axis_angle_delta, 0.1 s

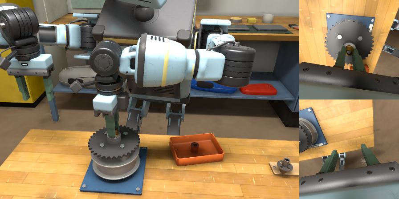R 473 -236 992, 0 0 -100, 16 -99 0, 62. L 497 -1 928, 0 0 -100, -100 0 0, 18. Base. Camera 1024 226 1344, -85 -20 -49, -23 97 0

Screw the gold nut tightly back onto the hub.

right position: 0.0 0.0 0.1
left position: 0.0 0.0 0.0; rotation: -0.01 0.02 -1.00 26.3; gripper: 0.0
